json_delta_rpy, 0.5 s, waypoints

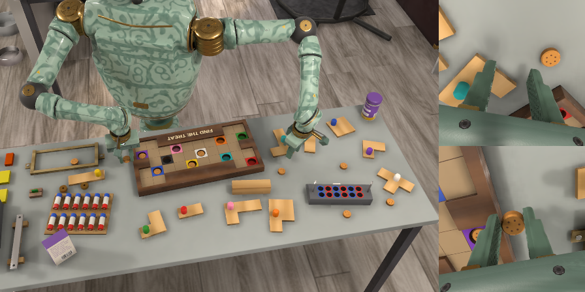R 340 3 932, 0 -1 -100, 45 -89 1, 26. L 177 582 936, -6 -11 -99, 86 -50 0, 37. Base. Camera 1260 546 2195, -63 -14 -76, -22 98 1

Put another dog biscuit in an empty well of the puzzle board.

{"right": {"position": {"x": -42.1, "y": 108.7, "z": 0.9}, "rotation": {"roll": 0.3, "pitch": -0.1, "yaw": 0.0}, "grip": 0.23}, "left": {"position": {"x": -16.2, "y": 121.5, "z": 1.6}, "rotation": {"roll": 4.4, "pitch": -2.7, "yaw": 17.0}}, "base": {"forward": 0.1, "left": 0.0, "turn_left": 0.0}}
